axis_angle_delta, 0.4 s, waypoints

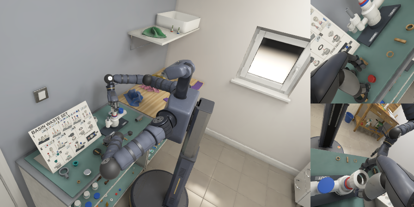R 524 -49 217, 0 0 -100, -77 64 0, 46, tips 15 17 124, 23 78 126, 6 78 125, -10 42 56, -22 41 51. L 397 189 73, 0 0 -100, -87 50 0, 39, tips 15 -20 124, 24 -74 125, 6 -74 126, -10 -40 66, -21 -39 59. Base. Camera -96 983 1131, 23 -79 -57, -92 -37 14

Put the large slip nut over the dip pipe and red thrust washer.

right position: 0.0 0.0 -2.3; gripper: 3.1; thumb: 0.1 1.8 -0.3; index: -0.1 -1.0 -0.1; middle: 0.0 -0.9 -0.2; ring: 0.0 0.0 0.1; little: 0.0 0.0 0.0
left position: 0.0 0.0 0.0; gripper: 3.9; thumb: 0.0 0.0 0.0; index: 0.1 0.0 0.0; middle: 0.0 0.0 0.0; ring: 0.0 0.0 0.0; little: 0.0 0.0 0.0
base: 0.0 0.0 0.0
